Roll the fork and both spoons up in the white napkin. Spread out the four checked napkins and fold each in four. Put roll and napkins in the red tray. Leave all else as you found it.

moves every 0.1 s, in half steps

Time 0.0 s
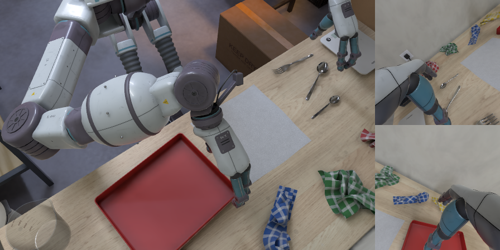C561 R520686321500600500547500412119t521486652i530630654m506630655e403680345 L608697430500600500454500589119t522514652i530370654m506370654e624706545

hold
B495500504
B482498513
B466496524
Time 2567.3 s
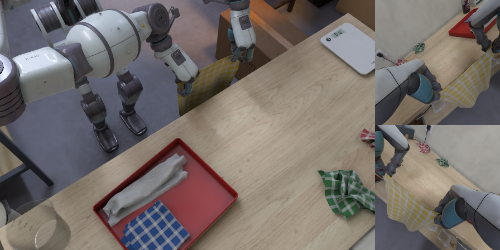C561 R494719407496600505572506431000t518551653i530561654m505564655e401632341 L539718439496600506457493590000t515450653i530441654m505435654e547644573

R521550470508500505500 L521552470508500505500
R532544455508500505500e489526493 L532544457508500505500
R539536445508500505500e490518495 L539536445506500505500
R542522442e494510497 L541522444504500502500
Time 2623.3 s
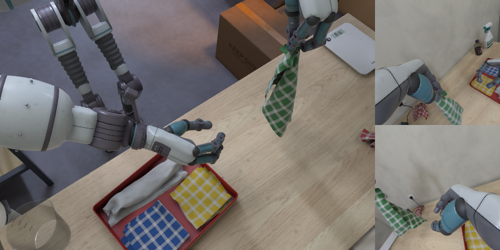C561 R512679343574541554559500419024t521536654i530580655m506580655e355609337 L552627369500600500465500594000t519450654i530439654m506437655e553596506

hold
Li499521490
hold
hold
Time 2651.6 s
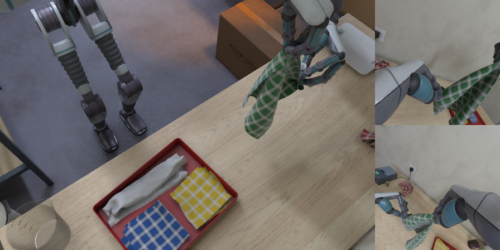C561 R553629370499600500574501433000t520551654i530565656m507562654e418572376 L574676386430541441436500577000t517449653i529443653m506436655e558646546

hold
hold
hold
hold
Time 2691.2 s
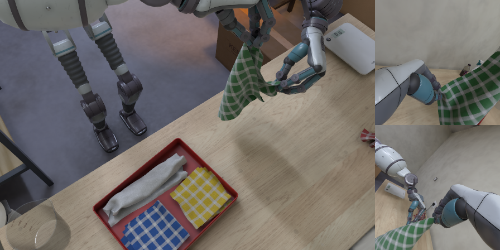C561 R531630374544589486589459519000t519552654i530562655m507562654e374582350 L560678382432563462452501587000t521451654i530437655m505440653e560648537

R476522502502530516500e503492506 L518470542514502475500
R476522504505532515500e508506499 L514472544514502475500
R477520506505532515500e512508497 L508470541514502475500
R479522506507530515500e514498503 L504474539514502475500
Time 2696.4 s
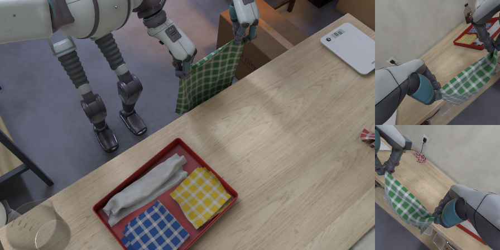C561 R492698408500600500572500431000t519552653i530563655m507562653e399597349 L538698441500600501456499590000t520451653i530437655m505440653e543643580

R502572496504500502500e523550490 L502570496502500502500
R502570496504500502500e519546490 L502570496504500502500
R503570494504500502500e519548492 L504568496504500502500
R505564492504500502500e515546491 L505566494504500504500
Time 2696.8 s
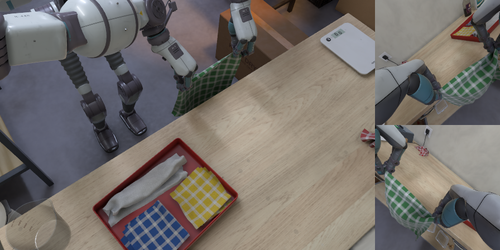C561 R493713407497600503572504431000t519552653i530563655m507562653e404607347 L539713441498600503456496590000t520451653i530437655m505440653e545644577

R505560492506500503500e509540491 L507560493506500505500
R507554489506500505500 L509554489506500505500
R521550472506502505500 L521550474506500505500
R532544457508502505500 L532546457506500505500
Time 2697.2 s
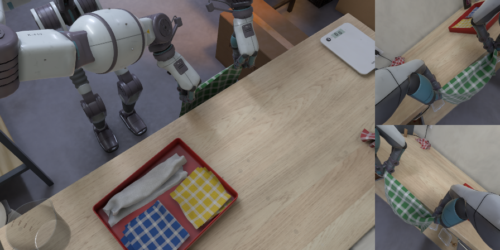C561 R496724403494600507571509431000t519552653i530563655m507562653e406615346 L542724437494600508456491590000t520451653i530437655m505440653e548645571

R537538449508500505500e495526491 L537538449508500505500
R533528453508500503500e495516493 L532528455506500503500e528498440
R519514472 L521512474e515492465
L507500491500500500500e505496488
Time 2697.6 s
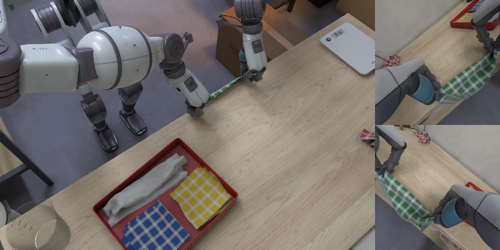C561 R501730395492599512571514431000t519552653i530563655m507562653e405619344 L547729429492599511457486589000t520451653i530437655m505440653e554645559

hold
R500498502
hold
hold
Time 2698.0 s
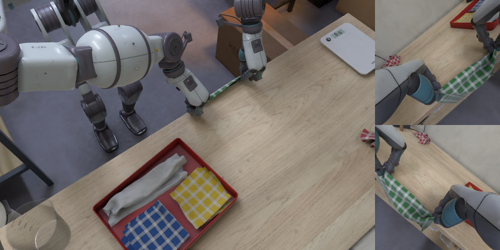C561 R501729396492599511571513431000t519552653i530563655m507562653e405620344 L547729429492599511457487589000t520451653i530437655m505440653e554646559

L502500498
R500500500 L502500500
hold
hold
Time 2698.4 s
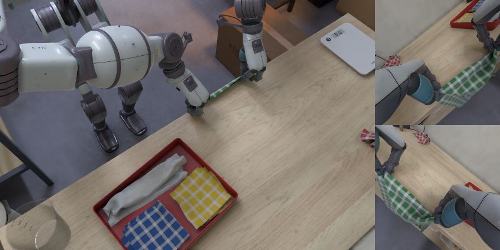C561 R501729396492599511571513431000t519552653i530563655m507562653e405620344 L547729429492599511457487589000t520451653i530437655m505440653e554646559

hold
hold
hold
R500500500
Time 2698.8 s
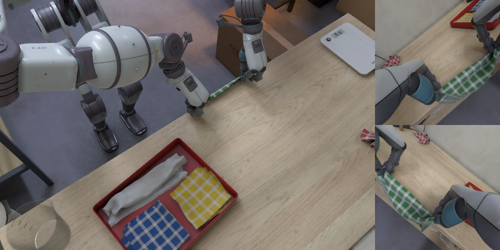C561 R501729396492599511571513431000t519552653i530563655m507562653e405620344 L547729429492599511457487589000t520451653i530437655m505440653e554646559

hold
hold
hold
hold
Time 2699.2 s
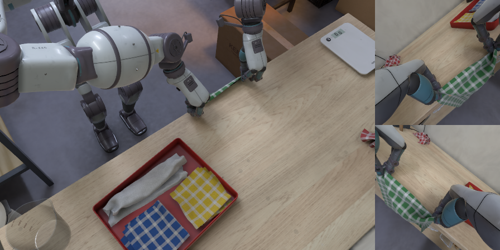C561 R501729395492599511571513431000t519552653i530563655m507562653e405620344 L547729429492599511457487589000t520451653i530437655m505440653e554646559

hold
hold
hold
hold
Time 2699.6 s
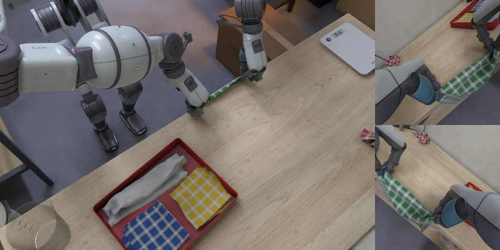C561 R501729396492599511571513431000t519552653i530563655m507562653e405620344 L547729429492599511457487589000t520451653i530437655m505440653e554646559

hold
hold
hold
hold
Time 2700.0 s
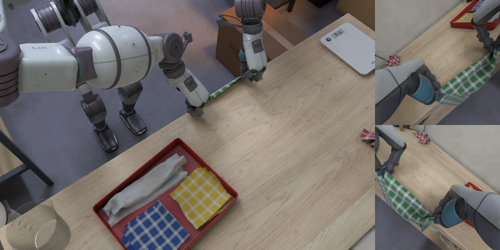C561 R501729396492599511571513431000t519552653i530563655m507562653e405620344 L547729429492599511457487589000t520451653i530437655m505440653e554646559

hold
hold
hold
hold
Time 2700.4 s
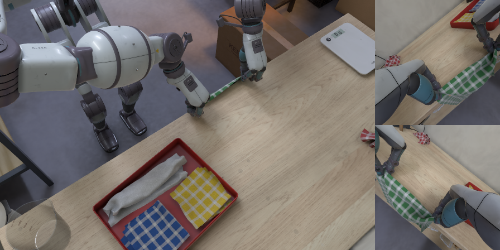C561 R501729396492599511571513431000t519552653i530563655m507562653e405620344 L547729429492599511457487589000t520451653i530437655m505440653e554646559

hold
hold
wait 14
R507500491 L507500491
R514500479 L516500479
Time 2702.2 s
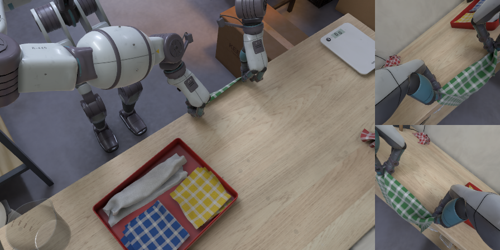C561 R502729394492599511571513431000t519552653i530563655m507562653e405620344 L548729428492599511457487589000t520451653i530437655m505440653e554646558

R523502470 L523502470
R528502462 L526502462
R530502459e500498500 L530502459
R533500453 L534502455
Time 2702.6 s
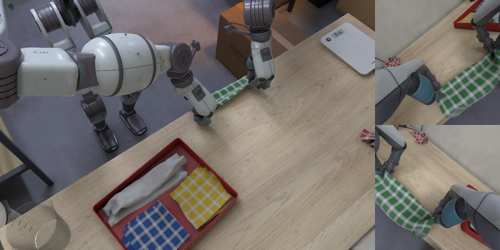C561 R508730386492599511571514431000t519552653i530563655m507562653e405621344 L554730420492599511457486589000t520451653i530437655m505440653e557646551

R539500449 L537502451
R541502446e504506500 L539502445
R542504442e508504503 L544502442
R544502440 L546502440e514496441
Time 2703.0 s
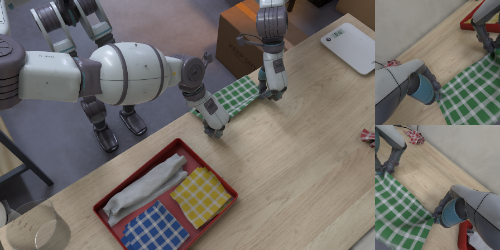C561 R515730376492599511571514431000t519552653i530563655m507562653e406622344 L561730410492599511457486589000t520451653i530437655m505440653e560646540

R544504440 L544504440e512496439
R546500438 L546500438
R546502438 L546502438
R544504438 L546504438
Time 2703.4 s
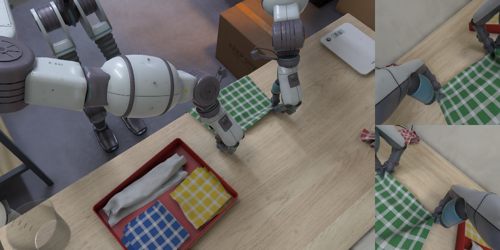C561 R524730363491599512571514431000t519552653i530563655m507562653e409625345 L571730397491599512457486589000t520451653i530437655m505440653e562646527

R546502438e521514508 L546502438
R544502440 L544502442e504498438
R541502444 L541502446
R539500447 L539498445
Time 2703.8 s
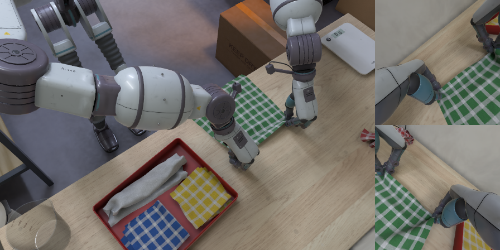C561 R535731349492599512571514431000t519552653i530563655m507562653e413628347 L581731383491599511457486589000t520451653i530437655m505440653e563647513

R535504451 L535502451
R532502455e523518510 L534502455
R530502461e521516510 L530502461
R527500464e519514510 L525500466
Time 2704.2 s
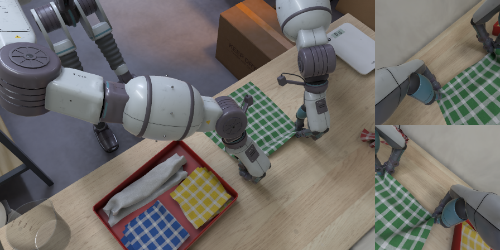C561 R541731340491599511571514431000t519552653i530563655m507562653e418633349 L588731373491599511457486589000t520451653i530437655m505440653e562648502

R521502474e515516507 L521500474
R516498479e513506507 L516498477
R507502487e508502505 L509500489
Re502504500
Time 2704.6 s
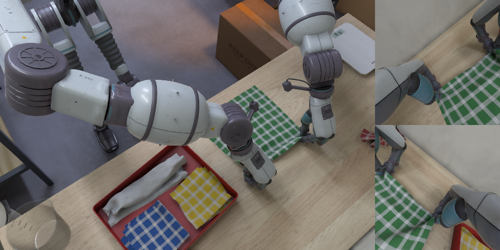C561 R544731336492599511571514431000t519552653i530563655m507562653e421635350 L590731370492599511457486589000t520451653i530437655m505440653e561649497

hold
hold
R500498500
hold
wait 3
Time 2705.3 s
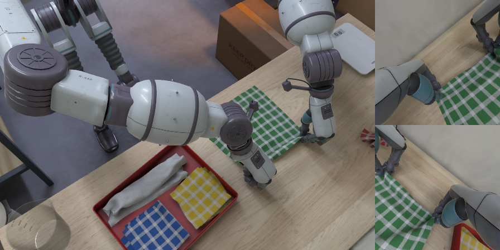C561 R544731336492599511571513431000t519552653i530563655m507562653e420635350 L590731370492599511457487589000t520451653i530437655m505440653e561649497

R498500502 L500500502
hold
hold
hold
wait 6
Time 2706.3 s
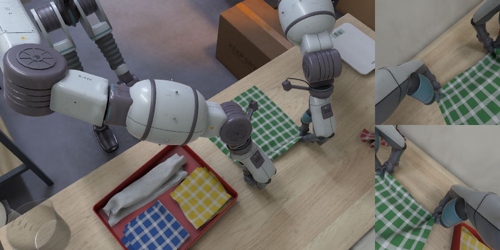C561 R544731336492599511571513431000t519552653i530563655m507562653e420635350 L590731370492599511457487589000t520451653i530437655m505440653e561649498

R496482504498500500500 L496478504498500498500
R491466507496500498500 L491456511496500498500
R487452515494498495500e481458492 L486438519494500495500e504472539
R482454522492498495500e478452496 L481440526492500495500e506472547
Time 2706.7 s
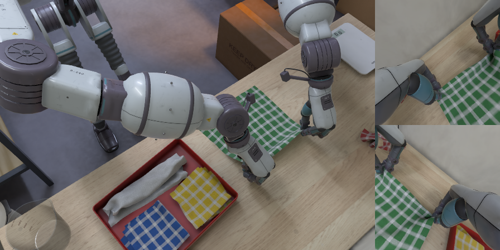C561 R542726338494599509572511431000t519552653i530563655m507562653e417630349 L589724372494599509457490589000t520451653i530437655m505440653e562646503

R480458524491500493500 L477448530491500493500
R475470528489500493500 L475464536489500493500
R471478533487500491500 L470472541487500491500
R468482539485498491500 L463476549485500489500
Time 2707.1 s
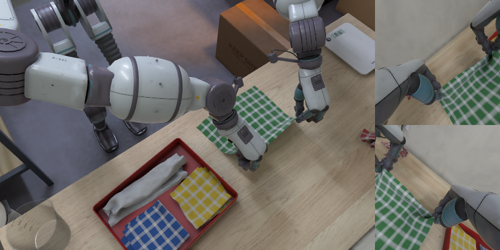C561 R537718344501600499572498431000t519552653i530563655m507562653e412621347 L583714380502600499456502590000t520451653i530437655m505440653e563643516

R464490541483498488500e476472494 L461484553483500488500
R464494543483500488500 L461494555483500488500
R464500541483500488500 L463502553483502488500
R464508539485498491500 L463508553485502489500
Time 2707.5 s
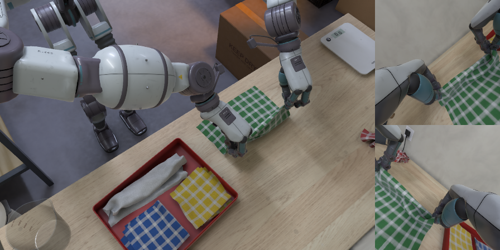C561 R531716352509599487572485432000t519552653i530562655m507562653e406618345 L576713389510599487457516589000t520451653i530437655m505440653e561645534

R466510539485498491500e493504493 L463510551485500489500e485508575
R466512539483500490500e498504498 L463514551485500489500
R466514539483500488500e500510496 L463518551483500490500
R466518537483500490500 L465524551485500491500
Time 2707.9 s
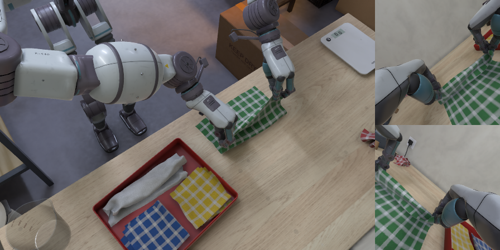C561 R524718360518595476571471436000t519552654i530562655m507562653e405619344 L568715399518595476459529586000t520451653i530437655m505440653e558648548

R467524535485500491500 L467528547485500489500
R469530533485500491500 L470536545485500489500
R469534529485500491500e518532504 L470542543487500491500
R471538529485500493500e520530504 L472546544487500491500
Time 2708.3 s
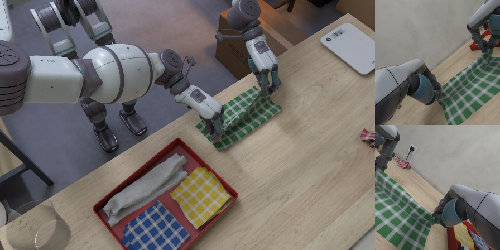C561 R517724368526590465568457441000t519552654i530562655m507562653e406625344 L560722409526590465462543582000t520451653i530437655m505440653e554651559

R475538528487500493500e520534504 L476548540489502491500
R480534522488500495500e518532504 L481546532491502493500
R487524511e516520505 L490530517494500495500
hold
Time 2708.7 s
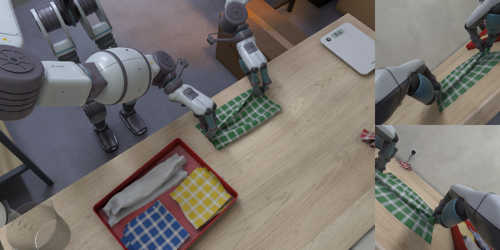C561 R514729373530587460567451444000t519552654i530562655m507562653e410631345 L557729414530586459464550579000t520451653i530437655m505440653e551653564

L504504502
hold
hold
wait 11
R498502498 L504502504
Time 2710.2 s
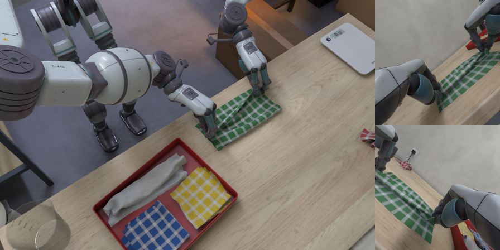C561 R514729373530587460567451444000t519552654i530562655m507562653e410631345 L556729414530586459464550579000t520451653i530437655m505440653e551653564

R498502502 L501502508
R497502508 L499504510
R495502510 L497504512
R497502508 L499502510502500500500
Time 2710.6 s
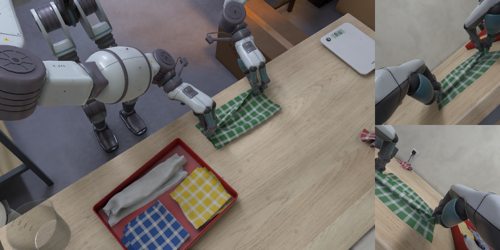C561 R514729374530587460567451444000t519552654i530562655m507562653e410631345 L555729416530586459464550579000t520451653i530437655m505440653e551653565

R497502506e494520495 L499502508
hold
R498504498500502500500
hold
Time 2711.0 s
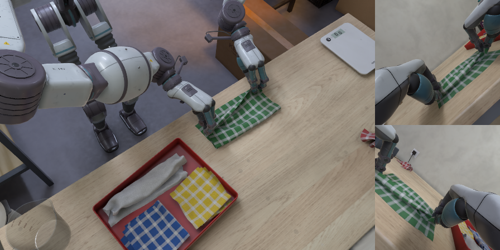C561 R513729375530587460567451444000t519552654i530562655m507562653e410634344 L555729417529587459464549579000t520451653i530437655m505440653e550652566

hold
hold
Rt506535484 Li498524488m501509495
Rt505524489i499489495m500498497 Lt504476490i499515493m501502498
R500502498t503501498i500504499m499509501 Lt502497497i499497499m501489500
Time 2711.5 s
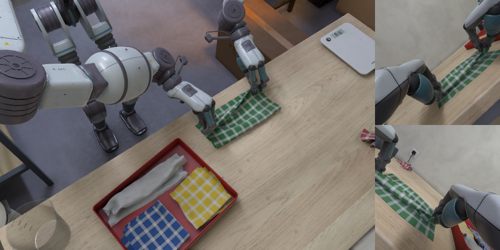C561 R514729375530587460566451444000t519552653i529562655m507562653e410634344 L555729417529587460464549579000t520451653i531437655m505439653e550653566

Rt502485500i500515501m499515501 Lt501512500i499485501m501486500
Rt503483500i500519501m499517501 Lt501515500i499485499m500483501
Rt502483501i500516500 Lt501515501i500485499
R500500500t500494500i500506499m500505501 L500500500t500506500i500494499m500494501
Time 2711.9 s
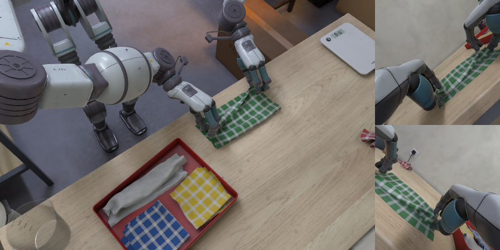C561 R514729375529587460566451444024t522536653i529581655m506580654e410634344 L555729417530587460464549579022t522464653i530421654m506421654e550653566

Ri500500499
Rt500502500m500499500 Lt500499501i500501501
hold
L500500502t500499500
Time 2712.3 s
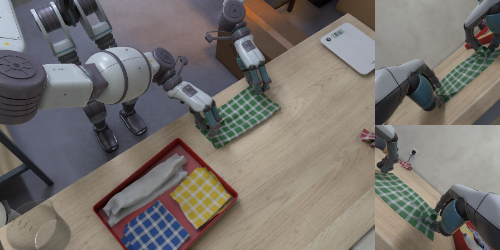C561 R513729375529587460567451444025t521535653i530581654m506580654e410634344 L555729417530587460464549580025t522465654i530419655m506420654e550653566

R498500502
hold
R498498502 L498500502
hold
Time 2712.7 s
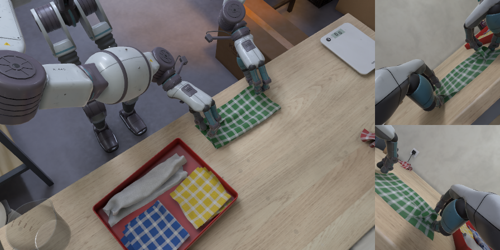C561 R513729376529587460567451444024t522536653i530581654m506580654e410634344 L555729417530587460464549580024t522464653i530420655m506420654e550652566

hold
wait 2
R493500509 L495498506
R488500517 L491498511500498502500
R484500523e506500503 L486498517502498502500
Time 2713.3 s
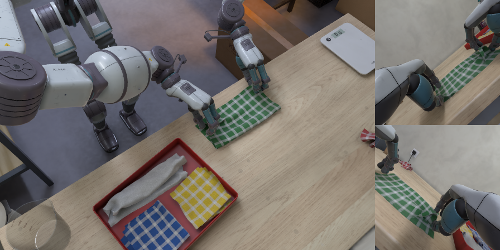C561 R512729377529587460566451444024t522536653i530581654m506580654e410635344 L554729418529587460464549579024t522464653i530420655m506420654e550652567

R481500526502500502500e506496503 L484498519
R479498530e506496503 L484498519502500502500
R479498530504500502500 L484498519504500502500
R479500528504500504500 L482498518504500502500
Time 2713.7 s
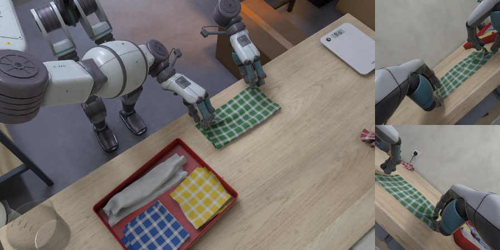C561 R508728383529587461567452443024t522536653i530581654m506580654e410634345 L551729422528588461463547580024t522464653i530420655m506420654e548651570

R480500524504500504500 L484498519506500505500
R484498521506500505500e500494500 L488496517506500505500
R488494517506500505500 L489492513506500505500
R493484513507500507500 L493484509507500507500
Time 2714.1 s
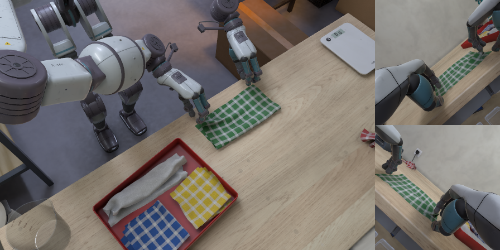C561 R504728388526590464568457441024t522536653i530581654m506580654e410634345 L548728426526590465461543582024t522464653i530420655m506420654e547650573

R495474510511500507500 L497474508509500509500
R496468504511500509500 L495468506511500509500
R496470502509500507500e480470494 L494470503511502507500
R498482502508500505500e490478499 L498480500
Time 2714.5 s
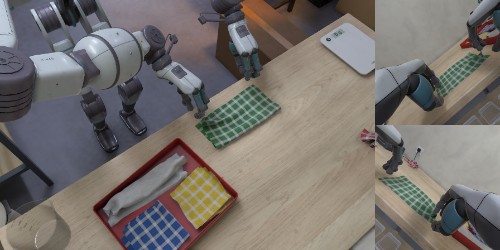C561 R503723390521593470570464439024t522536653i530581654m506580654e407629343 L547723428521593471459536584024t522464653i530420655m506420654e546647575

hold
hold
hold
R500498500
